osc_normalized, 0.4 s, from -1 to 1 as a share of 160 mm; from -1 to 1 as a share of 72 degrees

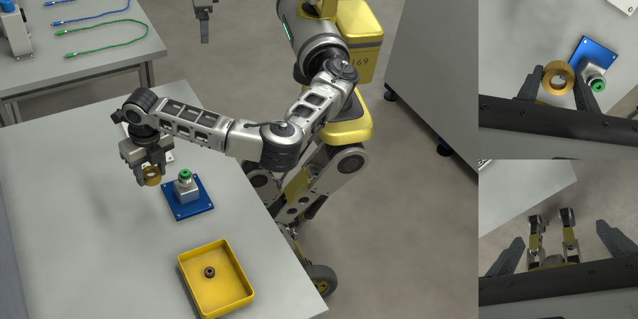R 323 -111 233, 0 0 -100, 0 -100 0, 110. L 497 316 128, 0 0 -100, -88 -47 -1, 46. Base. Camera 456 1141 1054, -13 -67 -73, -99 17 2

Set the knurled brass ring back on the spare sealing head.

[0.000, 0.000, 0.000, 0.000, 0.000, 0.000, -1.00, -0.414, -0.114, -0.008, -0.002, 0.001, 0.050, 0.37, 0.000, 0.000, 0.000]
